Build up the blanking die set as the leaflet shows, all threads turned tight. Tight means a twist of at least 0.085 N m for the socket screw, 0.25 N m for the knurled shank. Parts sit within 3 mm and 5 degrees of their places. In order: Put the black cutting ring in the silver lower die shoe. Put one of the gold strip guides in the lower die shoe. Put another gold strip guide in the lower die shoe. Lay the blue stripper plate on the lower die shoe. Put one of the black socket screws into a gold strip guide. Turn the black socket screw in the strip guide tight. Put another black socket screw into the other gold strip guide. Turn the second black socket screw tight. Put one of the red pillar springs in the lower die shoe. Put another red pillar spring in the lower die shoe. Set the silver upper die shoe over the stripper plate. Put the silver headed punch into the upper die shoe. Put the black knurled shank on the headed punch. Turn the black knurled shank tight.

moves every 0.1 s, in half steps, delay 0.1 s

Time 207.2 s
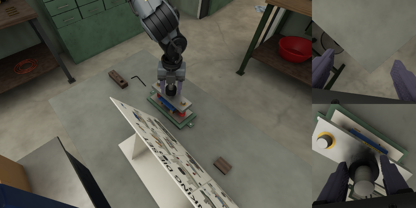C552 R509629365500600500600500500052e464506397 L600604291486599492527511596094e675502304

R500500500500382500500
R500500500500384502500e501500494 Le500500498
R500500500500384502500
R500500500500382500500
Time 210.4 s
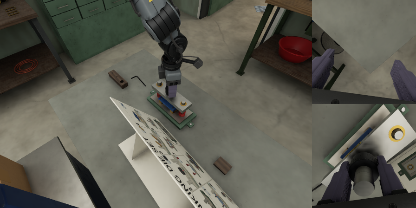C552 R508629365500600500506500400043e466498382 L600604291486599492527511596094e675502304

R500500500500612500500
R500500500500616500500
R500500500500616500500
R500500500500616500500
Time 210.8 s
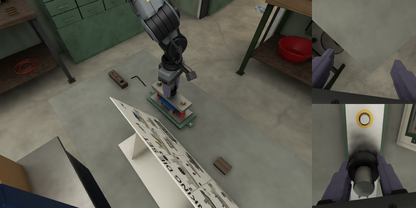C552 R508629365500600500430500429043e465502390 L600604291486599492527511596094e675502304

R500500500500618500500
R500500500500618500500
R500500500500618500500
R500500500500616500500
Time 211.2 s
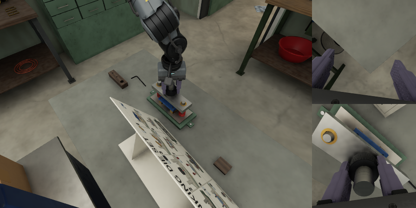C552 R509629365500600500400500510043e464505394 L600604291486599492527511596094e675502304

R500500500500616500500
R500500500500618500500
R500500500500618500500
R500500500500616500500
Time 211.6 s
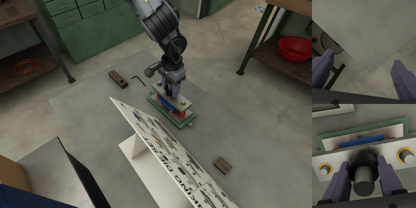C552 R509629365500600500445500583043e464506396 L600604291486599492527511596094e675502304

R500500500500616500500
R500500500500618500500
R500500500500618500500
R500500500500616500500
